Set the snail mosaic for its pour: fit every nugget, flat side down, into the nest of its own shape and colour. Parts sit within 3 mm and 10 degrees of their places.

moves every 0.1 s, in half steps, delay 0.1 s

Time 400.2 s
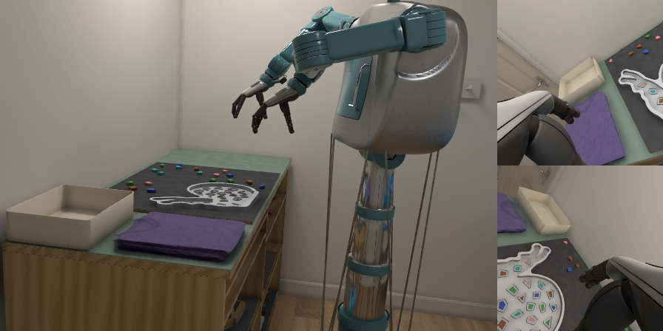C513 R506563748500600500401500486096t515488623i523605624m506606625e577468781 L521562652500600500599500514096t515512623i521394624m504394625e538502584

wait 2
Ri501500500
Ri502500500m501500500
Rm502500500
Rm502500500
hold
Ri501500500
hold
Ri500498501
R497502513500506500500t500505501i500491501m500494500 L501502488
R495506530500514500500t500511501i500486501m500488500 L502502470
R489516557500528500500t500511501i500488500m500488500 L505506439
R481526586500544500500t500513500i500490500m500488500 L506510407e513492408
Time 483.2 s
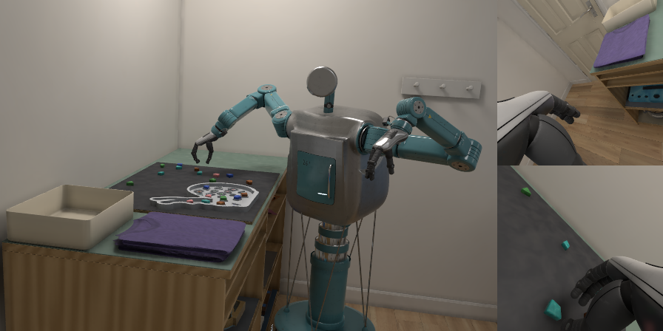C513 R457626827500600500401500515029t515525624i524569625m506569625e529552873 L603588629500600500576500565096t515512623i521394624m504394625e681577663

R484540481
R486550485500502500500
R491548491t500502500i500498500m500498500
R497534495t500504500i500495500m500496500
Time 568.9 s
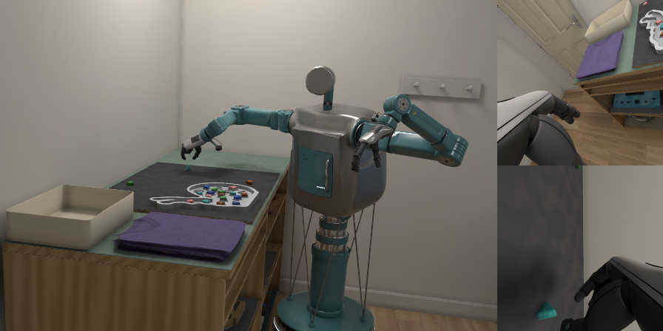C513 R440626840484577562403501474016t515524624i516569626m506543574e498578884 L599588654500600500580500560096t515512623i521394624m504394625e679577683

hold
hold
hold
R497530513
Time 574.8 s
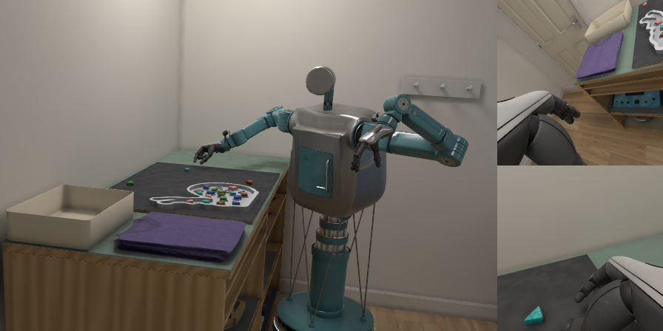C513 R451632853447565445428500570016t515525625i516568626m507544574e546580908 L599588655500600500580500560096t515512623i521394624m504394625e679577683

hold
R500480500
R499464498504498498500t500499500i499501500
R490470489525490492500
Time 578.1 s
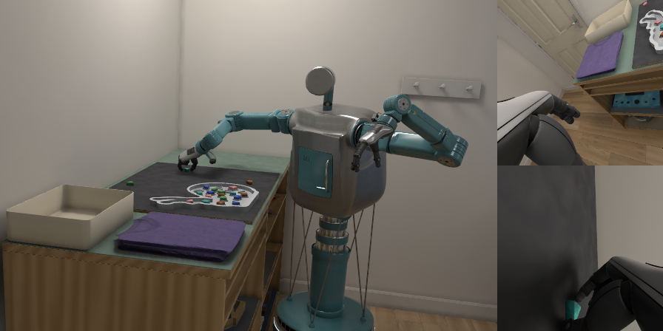C513 R438639837491577563401501485016t515525625i515568626m507544574e492585877 L599588654500600500580500560096t515512623i521394624m504394625e679577683

Rt500502499i500498499
Rt501505498i501495498m500500499
Ri501496499m500500497
Rt500504499
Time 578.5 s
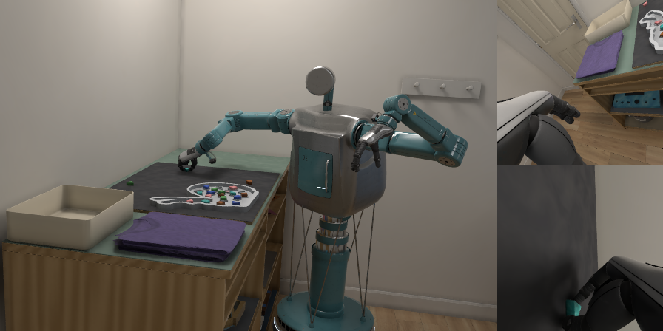C513 R438639837491577563401501485009t515529624i515564625m507544574e492585877 L599588654500600500580500560096t515512623i521394624m504394625e679577683

Rm500500497
Ri500496499m500500497
hold
hold
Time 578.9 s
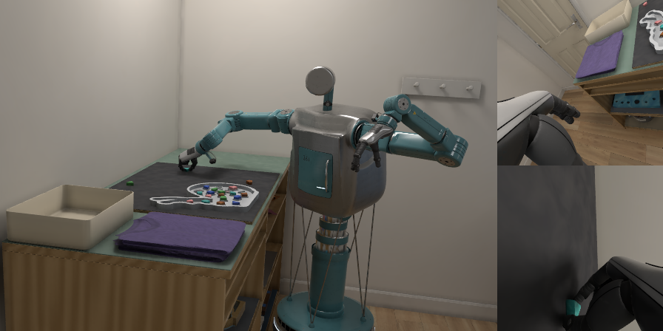C513 R438639837491577563401501486009t515530624i516563625m507544570e492585877 L599588654500600500580500560096t515512623i521394624m504394625e679577683

R501492497
R501484497496500497500
R499486503472498494500
R497492511446496492500
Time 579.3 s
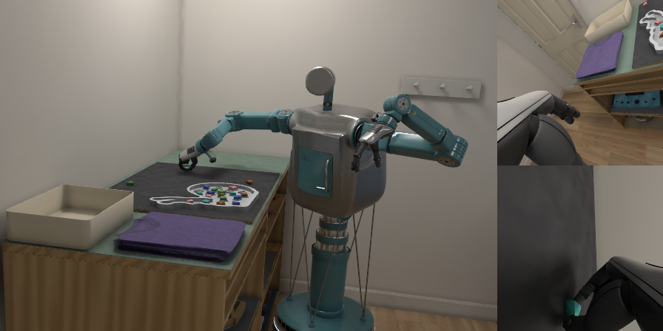C513 R438637837492578562401501485009t515530624i515563625m507544569e492585878 L599588654500600500580500560096t515512623i521394624m504394625e679577683

R498496514434496489500
R500498513431498488500
R500498513430498486500
R498498514428496487500
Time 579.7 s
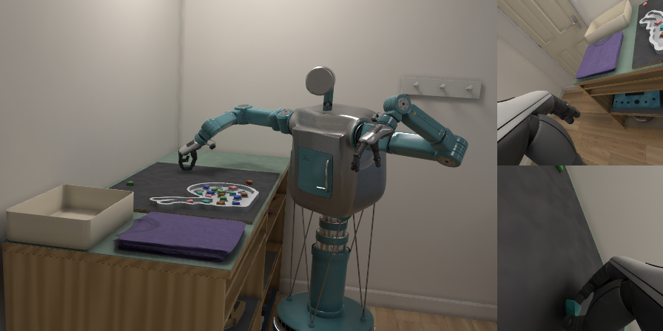C513 R438637838499597523402503482009t515530624i515563625m507544569e504577891 L599588655500600500580500560096t515512623i521394624m504394625e679577683

R497500515429498489500m500500499
R496502513432498490500t501504499
R496502513436498490500e526512516
R496504513442500492500e517534511
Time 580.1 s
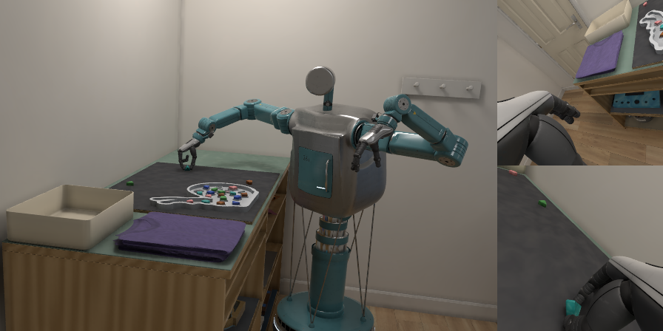C513 R438637838509596473402503478009t515530624i515563625m507544568e515571898 L599588654500600500580500560096t515512623i521394624m504394625e679577683

R497504511444500491500e514546509
R498508510443498489500
R496506506444498493500
R497506504467498497500
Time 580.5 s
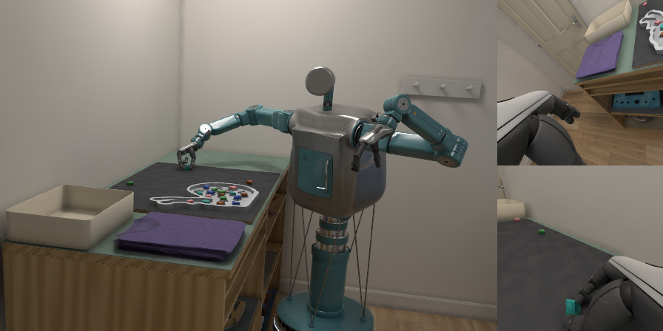C513 R438638839517575436403502476008t515530624i515563625m507544568e517580899 L599588654500600500580500560096t515512623i521394624m504394625e679577683

R498508501488500499500
R500508500
R500506500t500503499i500497499
Rt500501500i500499500
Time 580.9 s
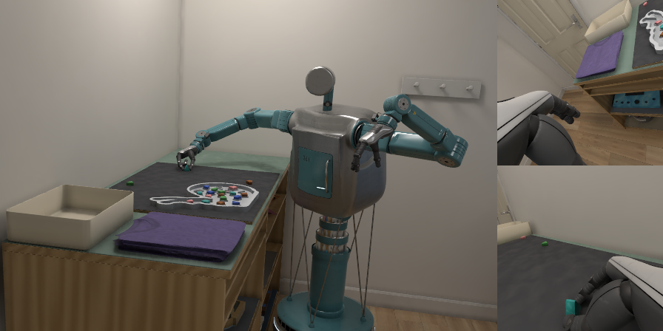C513 R437639840518564426403500476008t515530624i515563625m507544568e516583898 L599588654500600500580500560096t515512623i521394624m504394625e679577683

Rt500499500i500501500
Rt500498500i500502500
Rt500498500i500502500
Rt500497500i500503500
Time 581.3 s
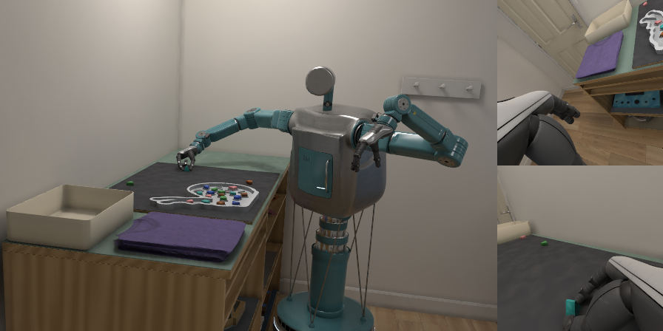C513 R437639840518564426403500476010t515529624i515565625m507544568e516583898 L599588654500600500580500560096t515512623i521394624m504394625e679577683

Ri500502500
hold
R501496502
R499480512
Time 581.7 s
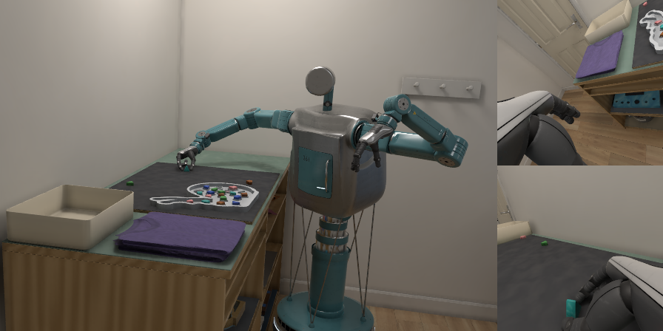C513 R437639840518564426403500476014t515526624i515567625m507544568e516583898 L599588654500600500580500560096t515512623i521394624m504394625e679577683

R497464529i500501500m500500502
R494466559m500499503
R496476576m500499504
R498488553
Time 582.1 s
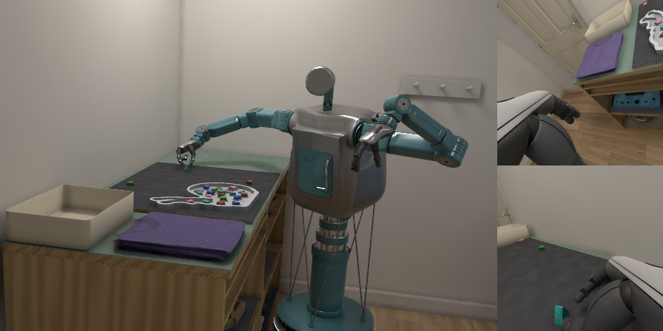C513 R437633849518565426403500476014t515526624i515568625m507543570e518582900 L599588654500600500580500560096t515512623i521394624m504394625e679577683

Rt500499500m499500502
Rm499500502
hold
R500500500i500501500m500501501
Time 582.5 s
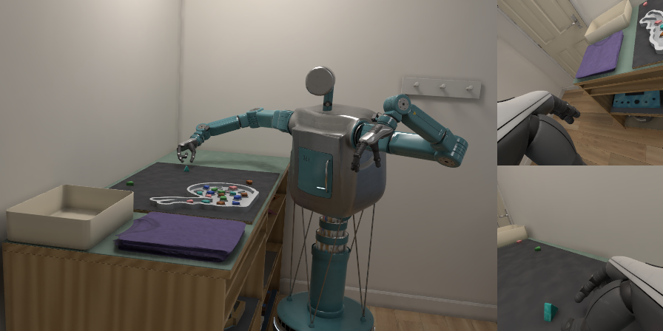C513 R436632853518564426403500476015t515525624i515568625m506542573e519582900 L599588654500600500580500560096t515512623i521394624m504394625e679577683

Rt500495501i500507501m500501506
Rt500483503i501516502m499507526
Rt500472501i505528501m498531546
Rt500470498i508529498m499557544
Rt500478497m501556525
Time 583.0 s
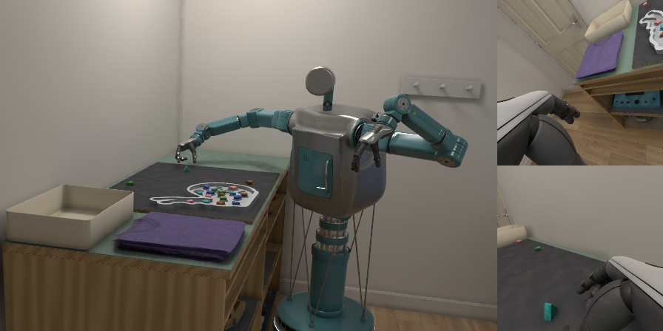C513 R436632853518564426403500476055t515505626i518591628m505558611e519582900 L599588654500600500580500560096t515512623i521394624m504394625e679577683

Ri504510497m502531506
Rt500495499m502514500
Rm501506499
hold
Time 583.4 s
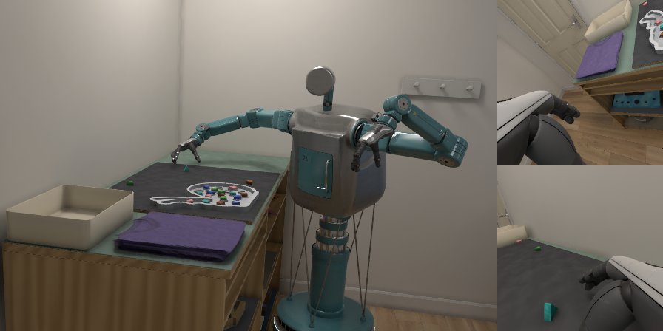C513 R436632853518564426403500476096t515488623i523604625m507604626e519582900 L599588654500600500580500560096t515512623i521394624m504394625e679577683

R499498498502494504500t500504501i500497500m500497499
R497496490509474513500t500509501i500492500m500490500
R495494482515454526500t500514501i500490500m500487500
R494492476518444531500t500513500m500487500
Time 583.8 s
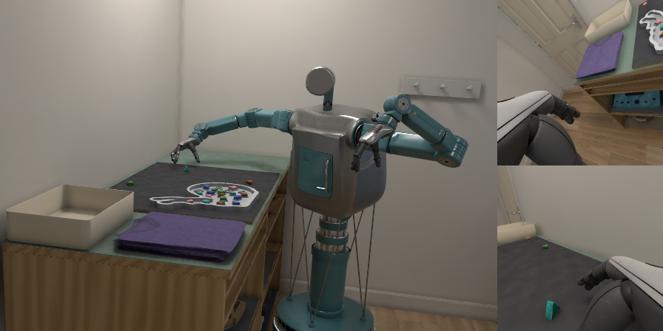C513 R436632852523569431407494464089t515494624i523596627m507599625e517582899 L599588655500600500580500560096t515512623i521394624m504394625e679577683

R496490475518444531500t500512500i501492499m500487500
R497490477520444530500t500512500i501489500m500488501
R498492479520444530500t500514500i500489500m500488500
R497494477520444530500t500512500i500488500m500488500
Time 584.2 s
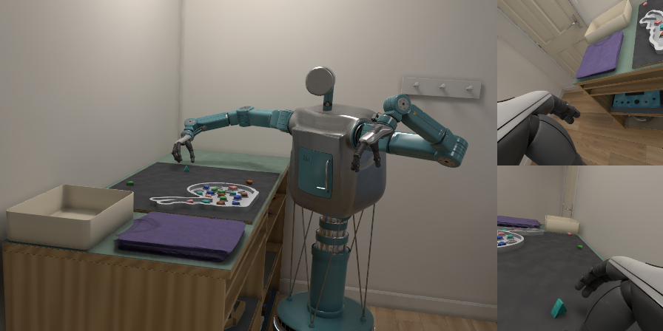C513 R436630848529584453434483427059t515510624i524585626m507584625e506580892 L599588654500600500580500560096t515512623i521394624m504394625e679577683

R499494476518444531500t500501500i500496500m500499500
R501492475518444531500t500502500i500498500m500498500
R502492477520444530500t499500500i500497500m500497500
R502494477520444530500t500504500i500495500m500495500
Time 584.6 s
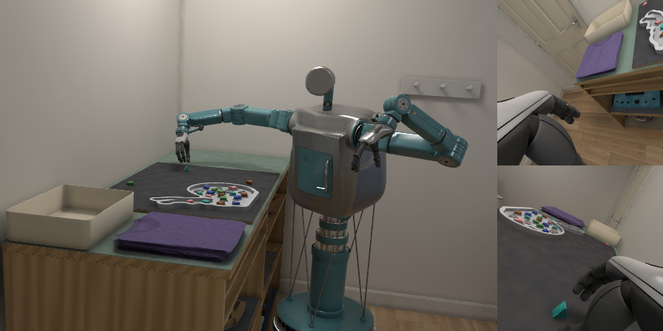C513 R436629843522595477474483405046t515516625i524578626m507578625e498578884 L599588654500600500580500560096t515512623i521394624m504394625e679577683

R502494477520444530500t500504500i500495500m500496500
R502494477520444530500t501504500i500498500e483480480
R502494481516450528500t500502500i500499500
R501496488511470517500t500502500i500498500m500498500
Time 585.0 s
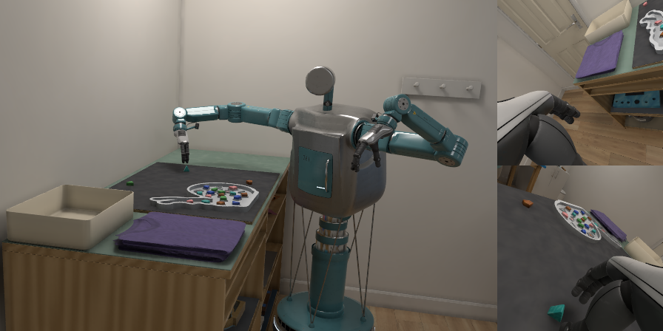C513 R435628839505600497518496402037t515521625i524573626m506573625e493574879 L599588654500600500580500560096t515512623i521394624m504394625e679577683

Rt500501500i500499500m500499500
R500500500500498500500
Rm500501500
hold
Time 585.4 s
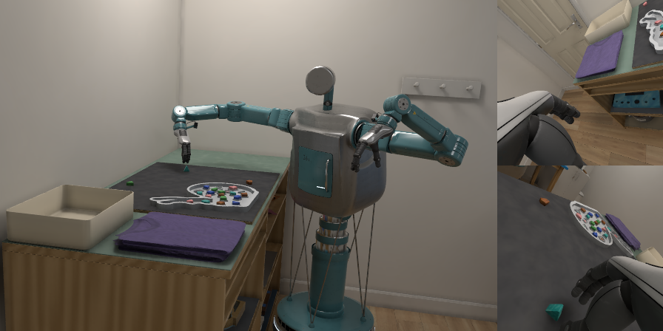C513 R435628839500600500527500404035t515522625i524572626m506572625e492573878 L599588654500600500580500560096t515512623i521394624m504394625e679577683

R500504500
R502520499500502500500
R504536498
R503538501
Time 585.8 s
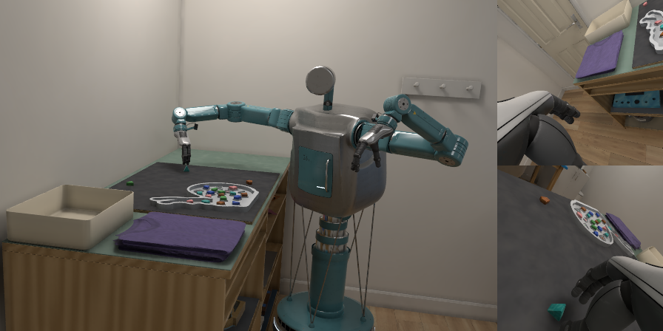C513 R435631838500600500526500404035t515522625i524572626m506572625e493574878 L599588654500600500580500560096t515512623i521394624m504394625e679577683

R501530502498500501500
R498516505
R497506511
R497496511
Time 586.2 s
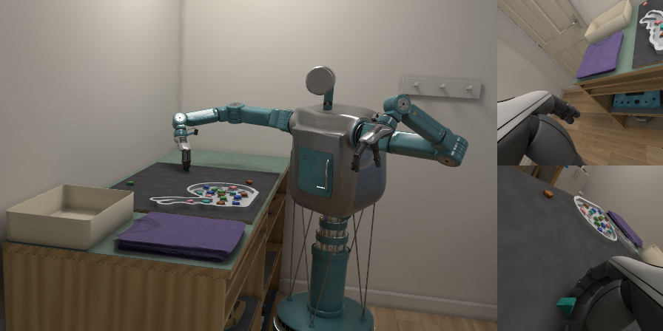C513 R435636839500600500526500404035t515522625i524572626m506572625e492575878 L599588654500600500580500560096t515512623i521394624m504394625e679577683

R497492511
R497490513
R497492515
R497494515
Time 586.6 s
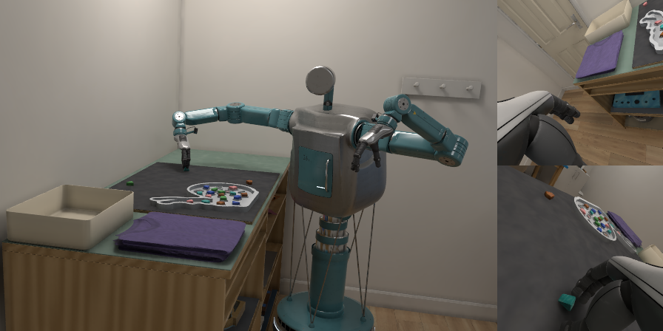C513 R435634842500600499526499404035t515522625i524572626m506572625e492575878 L599588654500600500580500560096t515512623i521394624m504394625e679577683

R497496515
R497498515
R497496511
R496484505
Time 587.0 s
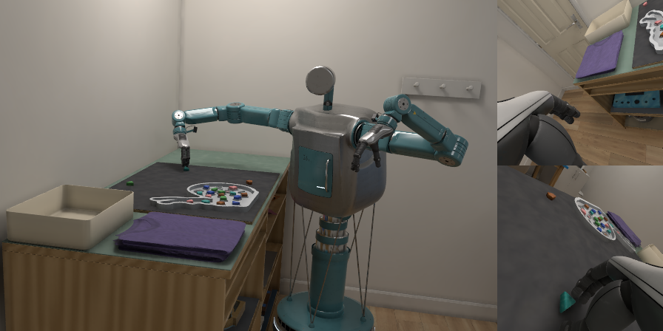C513 R434634845500600499526499404035t515522625i524572626m506572625e492575878 L599588654500600500580500560096t515512623i521394624m504394625e679577683

R495470496
R496464493
R498466492500498500500
R498480496
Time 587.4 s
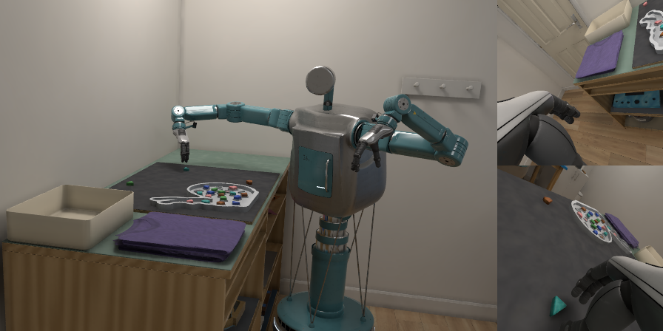C513 R433627845500600499526499404035t515522625i524572626m506572625e492574878 L599588654500600500580500560096t515512623i521394624m504394625e679577683

hold
hold
R502504499
R511522495500504500500
R519542493502506499500
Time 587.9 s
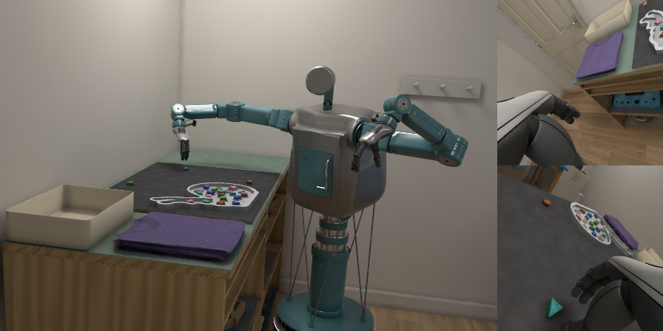C513 R433626844500600499527500404035t515522625i524572626m506572625e492574877 L599588654500600500580500560096t515512623i521394624m504394625e679577683

R517550494
R512546496499502498500t500503500i500497500m500497500
R505534497t500505500i500494500m500495500
R500520500t500505500m500495500
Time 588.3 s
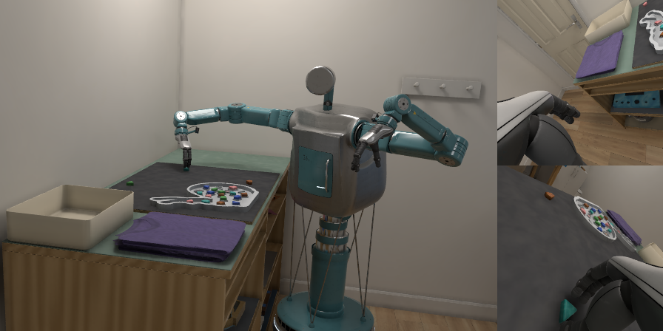C513 R436636843501600500524500403034t515522625i524571626m506572625e494576880 L599588654500600500580500560096t515512623i521394624m504394625e679577683

R500508500t500505500i500495500m500495500
Rt500502500i500498500m500499500
Rt500504499i500498499m500498499
Rm500499499
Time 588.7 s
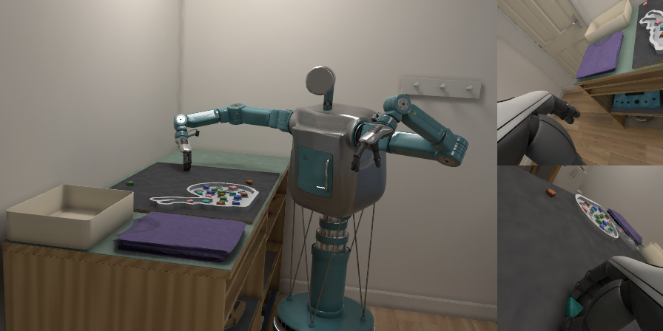C513 R437638843501600500524500403024t515527625i524566626m506567625e494577880 L599588654500600500580500560096t515512623i521394624m504394625e679577683

R500498500t500505499i500496499m500497499
R500482500501500502500
R501466497499502503500
R512456485498504501500t501505499i499497500
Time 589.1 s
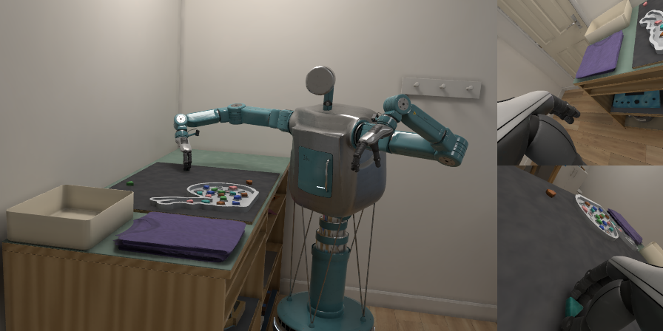C513 R437637843500600500524500403023t515527624i524565625m507566625e494576881 L599588654500600500580500560096t515512623i521394624m504394625e679577683

R525452465500508500500
R540454439500514500500
R555460415500520500500
R565472404500522500500
